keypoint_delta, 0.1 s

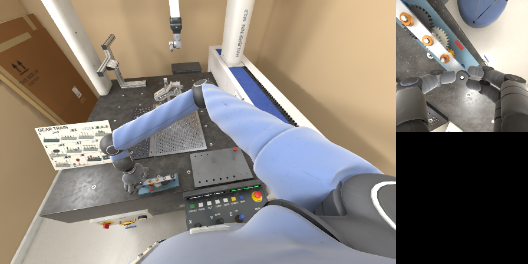R -331 807 309, -1 100 1, -54 0 -84, 21, tips 0 -24 158, 15 20 160, -15 20 159. Base. Camera 873, 0 75 66, 100 0 0

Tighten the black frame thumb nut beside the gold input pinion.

R499500502486500509517500488t500501500i500500500m500500500 B500500500
